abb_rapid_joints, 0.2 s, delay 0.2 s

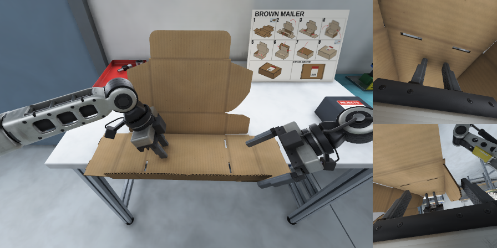R joints 92 76 -115 117 -50 43 -76, 351 -181 851, 2 75 -66, -100 2 0, 110. L joints 64 38 -74 106 79 -76 154, 417 70 817, 1 -34 -94, 100 1 1, 33. Torso joints 346. Base. Head 0 45. Camera 120 0 1221, 70 0 -71, 0 -100 0
T_ROB_R: MoveAbsJ [92.3,75.9,-115.4,117.4,-49.6,43.4,-75.8], vmax, fine, tool0;
T_ROB_R: g_MoveTo 109.7;
T_ROB_L: MoveAbsJ [64.1,38.2,-74.2,106.1,78.7,-76.4,154.4], vmax, fine, tool0;
T_ROB_L: g_MoveTo 33.1;
Set_torso [345.7];
Set_base [0.0,0.0,0.0];
Set_head [0.1,45.2];

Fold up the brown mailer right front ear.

T_ROB_R: MoveAbsJ [102.4,53.6,-119.1,113.5,-75.6,50.2,-37.9], vmax, fine, tool0;
T_ROB_R: g_MoveTo 110.0;
T_ROB_L: MoveAbsJ [63.7,38.2,-74.5,106.0,78.4,-75.9,154.3], vmax, fine, tool0;
T_ROB_L: g_MoveTo 33.3;
Set_base [-0.1,0.0,0.0];
